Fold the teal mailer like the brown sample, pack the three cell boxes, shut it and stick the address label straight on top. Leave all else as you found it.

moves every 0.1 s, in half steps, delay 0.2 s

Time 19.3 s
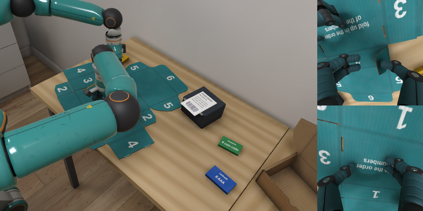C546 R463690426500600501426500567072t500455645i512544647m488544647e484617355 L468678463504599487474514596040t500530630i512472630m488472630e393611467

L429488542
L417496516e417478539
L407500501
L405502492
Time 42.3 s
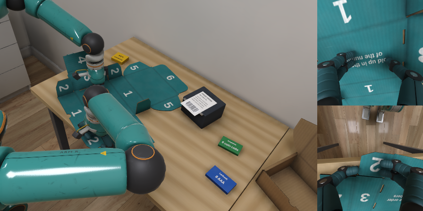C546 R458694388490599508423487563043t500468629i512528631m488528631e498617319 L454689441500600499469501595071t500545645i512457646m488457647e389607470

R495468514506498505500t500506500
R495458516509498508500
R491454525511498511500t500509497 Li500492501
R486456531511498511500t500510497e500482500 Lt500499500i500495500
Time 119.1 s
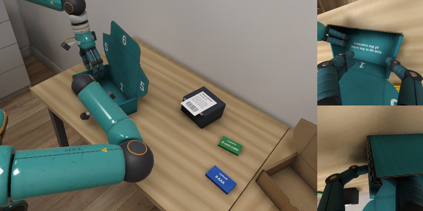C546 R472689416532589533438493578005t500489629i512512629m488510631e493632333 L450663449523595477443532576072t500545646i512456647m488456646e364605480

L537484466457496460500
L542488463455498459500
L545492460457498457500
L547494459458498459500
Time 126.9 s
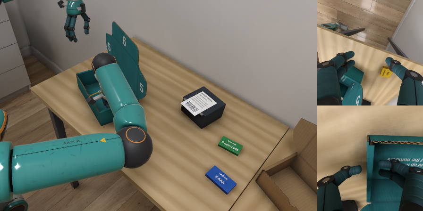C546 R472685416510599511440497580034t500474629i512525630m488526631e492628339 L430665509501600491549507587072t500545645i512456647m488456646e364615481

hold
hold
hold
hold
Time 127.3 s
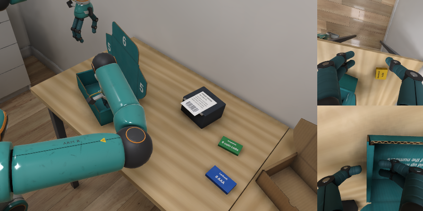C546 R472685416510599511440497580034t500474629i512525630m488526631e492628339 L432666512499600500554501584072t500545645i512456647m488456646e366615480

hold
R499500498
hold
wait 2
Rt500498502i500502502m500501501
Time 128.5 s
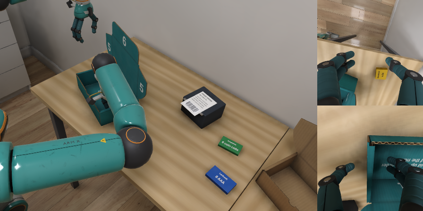C546 R472685416510599511440497580089t500447646i512553647m488554647e492628338 L432666512499600500553501585072t500545645i512456647m488456646e366615480

hold
hold
hold
Rm500501500 Lt500501500i500499500m500499500
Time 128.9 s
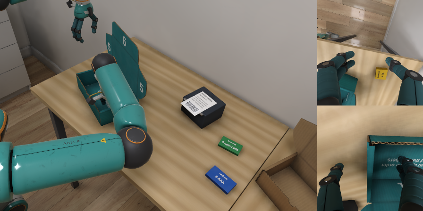C546 R472685416510599511440497580126t500425646i512574647m488573647e492628338 L432666512499600500553501585072t500545645i512456647m488456646e366615480

Lt500509502i500491502m500491502
Lt500516503i500483502m500485502
Lt500524501i500475500m500476501
Lt500519499i500483499m500483499
Li500488498m500486498
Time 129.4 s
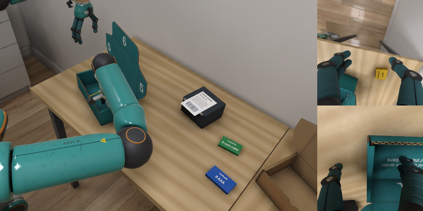C546 R472685416510599511440497580126t500425646i512574647m488574647e492628338 L432666512499600500553501585097t500558648i512443649m488444649e366615480

Lt500507497
Lt500504498
Lt500502499
R502478499496504505500t500508500i500491500m500491500 Lt500491500i500507500m500508500
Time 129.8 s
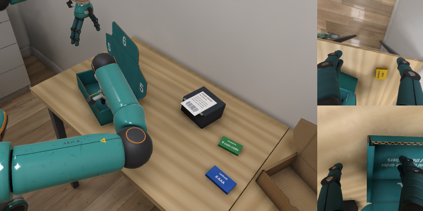C546 R472685416510599511440497580126t500425646i512574647m488574647e492628338 L432666512499600500553501585126t500574646i512427647m488426647e366615480

R499438496491510515500t500512500i500488500m500488500 Lt500487500i500511499m500512500
R508416484489518519500t500510499i500489499m500489499 Lt500488500i500510500m500511500
R519424463492522516500t500508499i500490499m500490499 Lt500492499i500510499m500510499
R534444436495524509500t500506500i500489500m500489500 Lt500494500i500511500m500511500
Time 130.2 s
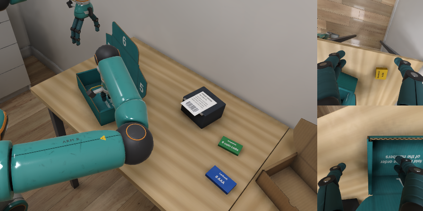C546 R472677415504600507445496583112t500435646i512564647m488564647e492625339 L432666512499600500553501585111t500565646i512436647m488436647e366615480

R548460412496528505500t500506500i500489500m500489500e525472415 Lt500494500i500509500m500509500
R561472402497532502500t500506500i500495500m500495500 Lt500494500m500505500
R570476411498534501500t500507499i500496500m500496500 Lt500502500
R583486434497536500500t500502500i500499500m500499500 Lt500494501i500508500m500508500
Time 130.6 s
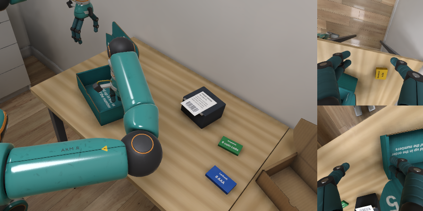C546 R481665400498600503463496593092t500443646i512551647m488551647e496619328 L432666512500600500553501585092t500556646i512447647m488447647e366615480

R602490465497538500500t500502500i500493500m500493500 Lt500497500i500501500m500501500
R613496486498542501500i500498500m500499500 Lt500495500i500502500m500502500
R618498495500544500500t500504500i500497500m500497500 Lt500499500i500497500m500497500
R603502486499544498500i500502500m500502500
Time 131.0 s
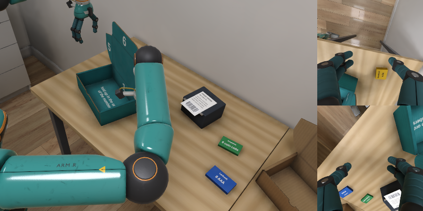C546 R500662389498600502489498599083t500447646i512547647m488547646e498615313 L432666512500600500553501585083t500552646i512451647m488452647e366615480

R578504470499546498500
R551506451499548498500 L500500500
R527508436499548498500
R513510429497548500500e497492434
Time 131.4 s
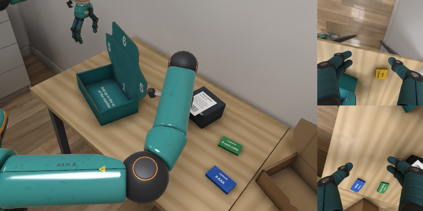C546 R521663383499600502528499596081t500450646i512548647m488548647e499615310 L432666512500600500553501585085t500552646i512449647m488450647e366614480

R511510426498550501500
R511510426498550501500
R512508427499548498500
R507508444498536501500
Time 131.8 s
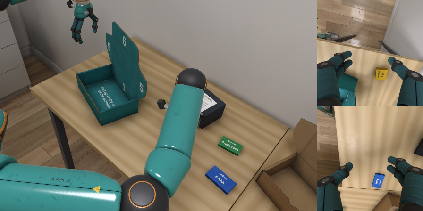C546 R524665367500600501561500579081t500450646i512548647m488548647e498613296 L433666512500600500553501585085t500552646i512449647m488449647e366615480

R504504472498518501500
hold
hold
hold
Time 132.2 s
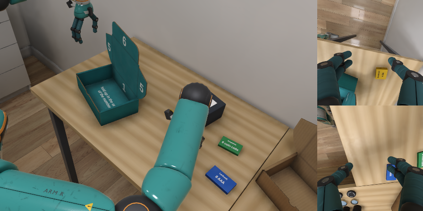C546 R525666359500600500573500568081t500450646i512548647m488548647e496613290 L432666512500600500553501585085t500552646i512449647m488449647e366615480

B502498500
B508492500
B516484500
B525477500
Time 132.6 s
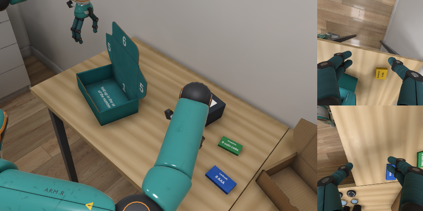C546 R526666360500600500573500568081t500450646i512548647m488548647e497613290 L433666512500600500553500585085t500552646i512449647m488449647e366615480

B531472500
B533469500
B533469500
B530471500
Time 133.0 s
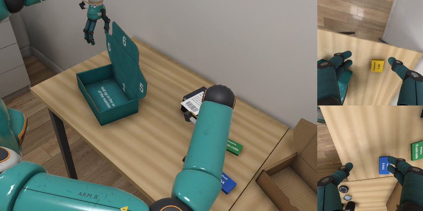C546 R541666358500600500573500568081t500450646i512548647m488548647e510613289 L448666511500600500553501585085t500552646i512449647m488449647e379615479

B525476500
B518483500
B509492500
hold
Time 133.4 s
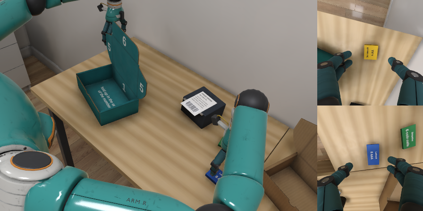C546 R559667356499600500573500568081t500450646i512548647m488548647e530613287 L467666509499600500553501585085t500552646i512449647m488449647e399615477

hold
hold
hold
hold
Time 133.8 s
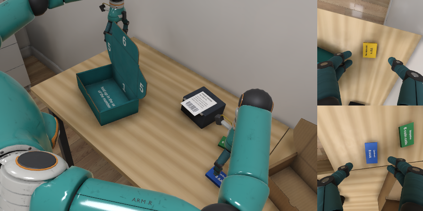C546 R559666357500600500573500568081t500450646i512548647m488548647e530613287 L466666509500600500553500585085t500552646i512449647m488449647e400615477

hold
hold
R502534503t500505500i500495500m500495500 L505534496t500494500i500504500m500504500
R506570505 L511570491500502500500
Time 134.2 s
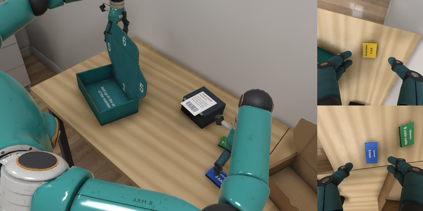C546 R559666357500600500573500568081t500450646i512548647m488548647e530613287 L466666509499600500553501585085t500552646i512449647m488449647e400615477

R505584506i500495500m500495500 L511584491500504500500i500504500m500504500
R504572505i500495500m500495500 L506572495t500499500i500501500m500501500
R501562502t500502500 L500560497t500492499i500507500m500507500
R501552502 L500552500t500502500i500501500m500501500
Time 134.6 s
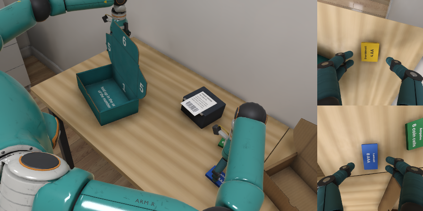C546 R560680358499600500573501568072t500455646i512544647m488544646e531618288 L468679508500600500555501584076t500547646i512453647m488453647e401620477

R500540500 L502540499t500493499i500508499m500508499
R502530499t500508499i500494499m500494499 L500530500t500503500i500499500m500498500
R500516500t500502500i500498500m500498500 L500514500i500498500
Rt500508499i500495500m500495500
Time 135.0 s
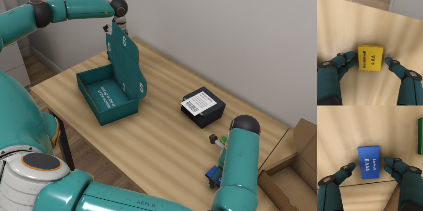C546 R560690358500600500573500568067t500457646i512540646m488540646e530623289 L468690507500600500555501584067t500542646i512458646m488458646e401625476

Rt500499501i500503501m500502501 L500508500i500496500
Rt500498500m500503500 Li500495500m500496500
Rt500503500i500496500m500497500 L499506498t500496499i500504500m500504500
R500500500t500505500m500495500 L499502498m500505500
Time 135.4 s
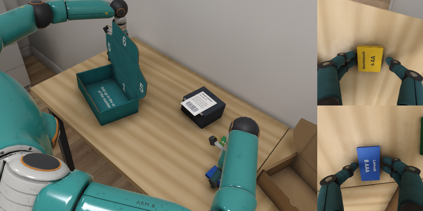C546 R560691358500600500573500568059t500462645i512538646m488538646e530624289 L469690508500600499555501584071t500546646i512457646m488457646e402626476

Rt500505500 L500498500t500495500i500505500m500505500
Rt500505500i500495500m500495500 Lt500495500i500505500m500505500
Rt500505500i500495500m500495500 Lt500495500i500505500m500505500
R500498500t500505500i500495500m500495500 Lt500495500i500505500m500505500
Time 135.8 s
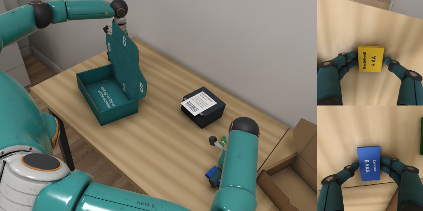C546 R560691358500600500573500568051t500465645i512533646m488534646e530624289 L468690507499600499555501584061t500540645i512462646m488462646e401626476

Rt500499500i500495500m500495500 L500498500t500495500i500505500m500505500
Rt500501500i500499500m500500501 Lt500495500i500505500m500505500
Rt500508498i500496499m500496499 Lt500495500i500505500m500505500
R500500500t500515496i500493498m500492498 Lt500497500i500502500m500502500
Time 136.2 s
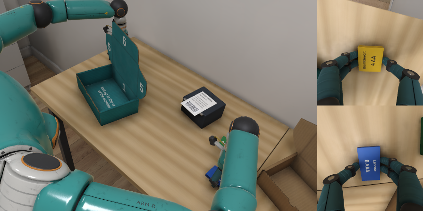C546 R560691358500600500573500568046t500467646i512530647m488530647e530624289 L468690507500600500555500584052t500536645i512466646m488466646e401626476

Rt500518495i500488497m500488497 Lt500491498i500506499m500506499
Lt500484497i500511498m500511498
R500498500i500486497m500487497 Lt500483496i500512497m500512497
R500494500t500516496 L500494500t500483496i500514497m500514497
R500486500 L500486500
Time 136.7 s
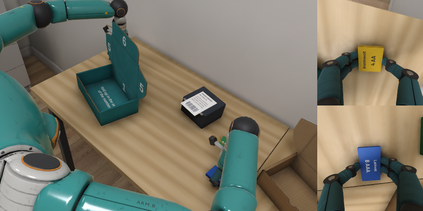C546 R560691358500600500573500568043t500470645i512530646m488530647e530624289 L468690508500600500555500584049t500534645i512467646m488467647e401626476

R500472500 L500470500
R500458500 L500458500
R499450498 L500452500
R499452498 L499454498
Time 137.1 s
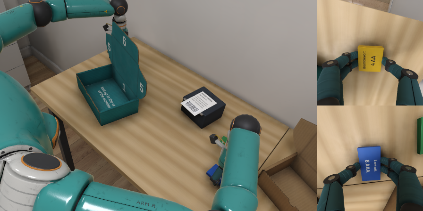C546 R560688358500600500573500568043t500470645i512530646m488530647e530623289 L469687508500600500555500584048t500533645i512467646m488468646e401624476

R500470500 L499470498
R498490501 L500488500
Re500492500
hold
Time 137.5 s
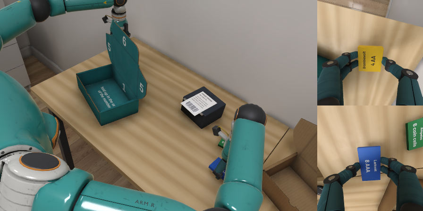C546 R560679358500600500573500568043t500470645i512530646m488530647e531619288 L468678507500600500555500584048t500533645i512467646m488468646e400620477

hold
R476478511500488500500 L485464507500490500500
R451452522500476500500 L471428515500480500500
R440440526500472500500 L456424521502472499500
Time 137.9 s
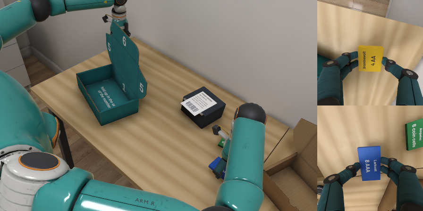C546 R560678358500600500572500569043t500470645i512530646m488530647e531617288 L468677507500600500554501584048t500533645i512467646m488468646e400619477

R438446528500472500500 L448448525500466500500
R439458529500472500500 L439470529497458500500
R442470530500472500500 L433486531499454498500
R441486528498472501500 L429496519500454500500
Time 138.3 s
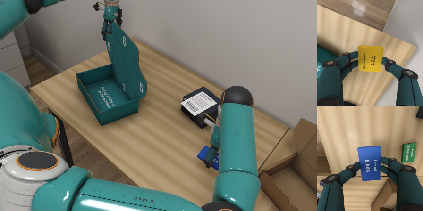C546 R549668363500600500559500581043t500470645i512530646m488530647e531614290 L460664511500600500538500593048t500533645i512467646m488468646e393614479

R441494528498472501500 L430496501500454500500
R442500527500472500500 L434498463498458501500
R442500530500472500500 L435498426498460501500
R441500528500472500500 L438500404498462501500
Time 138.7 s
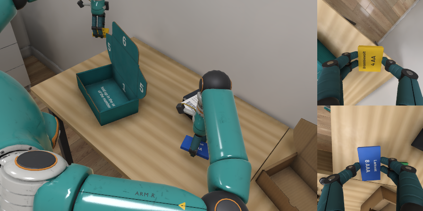C546 R536664369500600500541500591043t500470645i512530646m488530647e532614294 L445662515501600500504500600048t500533645i512467646m488468646e380612480

R441500528501472502500e503500530 L448500393500464500500
R442500527501472502500 L475502393497470500500
R444500528500472500500 L506502397497476500500
R442502530498472501500 L537504401498480501500
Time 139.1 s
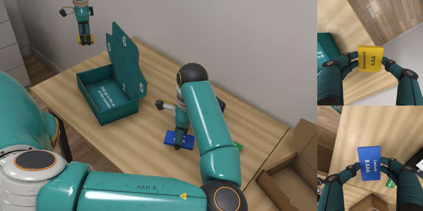C546 R523664375500600500520500598043t500470645i512530646m488530647e532615300 L433662497500600501476499597048t500533645i512467646m488468646e360606478

R442500530498472501500 L557504400498484501500
R442498530500474500500 L567504403497486500500
R441500528500474500500 L567504403499484498500e583524509
R441500528500472500500 L565504404500484500500
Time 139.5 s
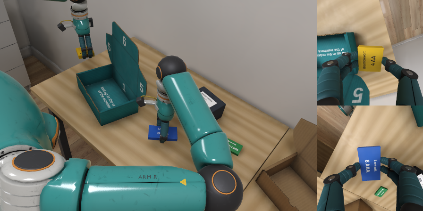C546 R510664381500600500500500600043t500470645i512530646m488530647e533617310 L439663475500600501461499592048t500533645i512467646m488468646e365608479

R441500528501472502500 L560506408500486500500
R441500528501472502500 L548524431497490500500
R445498527500474500500 L530546457499492498500
R465498517500484500500 L513566480
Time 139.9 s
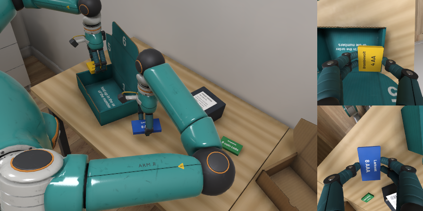C546 R498664386500600500479500598043t500470645i512530646m488530647e531618320 L453664455500600501451499587048t500533645i512467646m488468646e383614480

L502574493
R500500500 L502574499
L500570500
R500500500500500500500 L500554500
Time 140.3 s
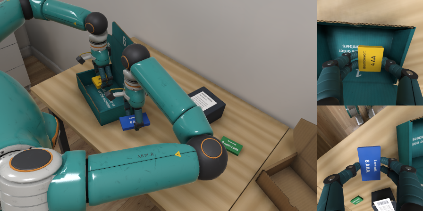C546 R490664390500600500467500595043t500470645i512530646m488530647e530619327 L457677449500600500448500586048t500533645i512467646m488468646e389621479

L500536503
L500518503
L500506500
hold
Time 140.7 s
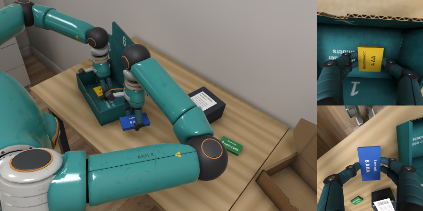C546 R490664390500600500467500595043t500470645i512530646m488530647e530619327 L457689449500600500448500586048t500533645i512467646m488468646e388627478

hold
Lt500491498i500507499m500507499
L500500500t500499500i500500501m500500501
L500498500t500501500i500498500m500498500
L500498500t500502500i500497500m500497500
Lt500503500i500496500m500496500
Lt500507500i500494500m500494500
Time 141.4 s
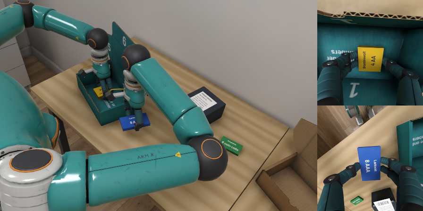C546 R490664390500600500467500595043t500470645i512530646m488530647e530619327 L457689449500600500448500586053t500535645i512465647m488465647e388628478

L500498500t500506500
hold
Lt500501500
hold
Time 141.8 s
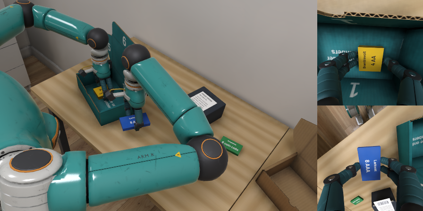C546 R490664390500600500467500595043t500470645i512530646m488530647e530619327 L457689449500600500449500586065t500542645i512460647m488460647e388627478

L500498500
hold
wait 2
L499460498
L499420498
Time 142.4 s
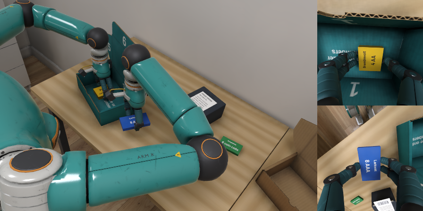C546 R490664390500600500467500595043t500470645i512530646m488530647e530619327 L457688449500600500448500586065t500542645i512460647m488460647e388627478

L498404501500502500500e502446506
R495500506500498500500e499492506 L496408505499504498500
R478500540500494500500e489474541 L492414516498512494500
R457498576500490500500e475474580 L488422527496520488500
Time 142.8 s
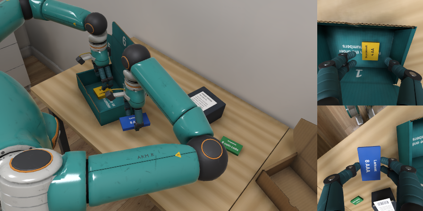C546 R490664390500600500467500595043t500470645i512530646m488530647e530619327 L457673449501600500449500586065t500542645i512460647m488460647e388620479

R445500593500488500500e463488596 L484434538492528483500
R444500594500486500500 L481436545491534479500
R445500593502486499500 L481436547493538478500
R447502591501488502500 L481440547493538478500
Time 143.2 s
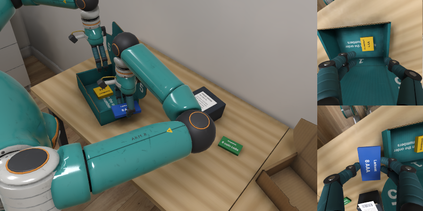C546 R481664405500600499460500592043t500470645i512530646m488530647e525615341 L454656455511599495465508593065t500542645i512460647m488460647e380611480

R447500591501488502500 L481440547493536478500
R449506587502488499500 L482438549493536478500
R460524566502490499500 L491444547494534479500
R476546541 L504456545495530484500
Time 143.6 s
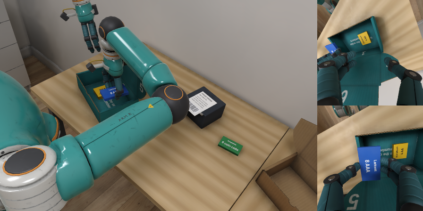C546 R469664425500600499452500588043t500470645i512530646m488530647e512614360 L451643465525596485493517598065t500542645i512460647m488460647e365605479

R493564518 L532480538497520490500
R501574504 L554500534
R502576499e501536494 L541506521
R500570500e499530496 L515502506500500500500
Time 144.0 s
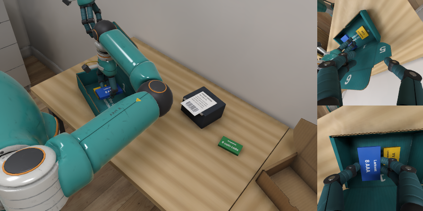C546 R465677432500600499449500586043t500470645i512530646m488530647e504621368 L456636475531592476513520597065t500542645i512460647m488460647e368606479

R500552500 L498500501
R500536500
R500518500m500486496
hold
